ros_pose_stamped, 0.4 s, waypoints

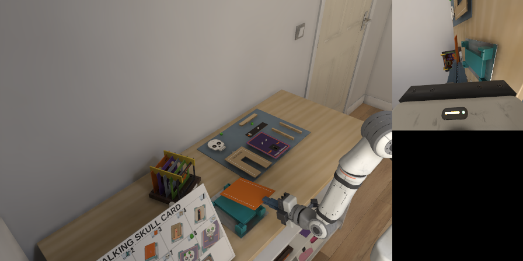R 510 329 113, 96 7 -26, -26 -2 -97, 1. Base. Camera 15 999 1049, 65 -48 -59, -63 -78 -5
pose: {position: {x: 0.5100, y: 0.3289, z: 0.1129}, orientation: {x: -0.583, y: 0.538, z: -0.415, w: 0.446}}
gripper: {position: 0.0007}
base: {forward: 0.0000, left: 0.0000, turn_left: 0.000}

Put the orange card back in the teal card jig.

pose: {position: {x: 0.5034, y: 0.3454, z: 0.1132}, orientation: {x: -0.579, y: 0.538, z: -0.415, w: 0.450}}
gripper: {position: 0.0004}
